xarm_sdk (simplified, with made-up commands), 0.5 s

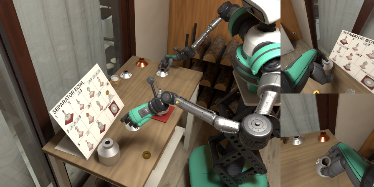R 439 -424 837, 52 30 -80, 50 -87 0, 32, tips 15 14 125, 15 78 125, 6 44 75, -10 41 66, -21 39 59. L 601 264 1035, 42 -47 -77, -75 -67 0, 34, tips 15 -13 124, 15 -80 125, 6 -43 74, -10 -40 66, -22 -39 59. Base. Camera 493 1097 1846, 5 -78 -63, -100 -6 -2
right.set_servo_cartesian([439.0, -423.7, 837.2, -179.9, -36.8, 29.6])
right.set_gripper_position(282)
right.move_thumb(14.8, 14.0, 124.7)
right.move_index(15.1, 78.1, 125.5)
right.move_middle(6.2, 43.7, 74.7)
right.move_ring(-9.9, 40.6, 66.0)
right.move_little(-21.3, 39.2, 59.3)
left.set_servo_cartesian([600.7, 264.3, 1034.9, 179.9, -39.4, -48.2])
left.set_gripper_position(301)
left.move_thumb(15.4, -12.8, 124.5)
left.move_index(15.4, -80.3, 125.1)
left.move_middle(6.4, -43.5, 74.2)
left.move_ring(-10.0, -40.5, 65.6)
left.move_little(-21.6, -39.1, 59.1)
base.move(0.0, 0.0, 0.0)

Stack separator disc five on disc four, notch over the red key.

right.set_servo_cartesian([440.1, -422.7, 831.2, -179.9, -36.8, 29.6])
right.set_gripper_position(279)
right.move_thumb(14.8, 14.4, 124.7)
right.move_index(14.3, 78.6, 125.5)
right.move_middle(6.2, 43.7, 75.0)
right.move_ring(-10.0, 40.9, 66.0)
right.move_little(-21.1, 39.2, 59.3)
left.set_servo_cartesian([600.3, 264.4, 1035.2, 179.9, -39.4, -48.3])
left.set_gripper_position(303)
left.move_thumb(15.6, -12.3, 124.5)
left.move_index(15.4, -80.7, 125.1)
left.move_middle(6.4, -43.5, 74.3)
left.move_ring(-10.0, -40.4, 65.2)
left.move_little(-21.1, -38.4, 58.4)
base.move(0.0, 0.1, 0.0)
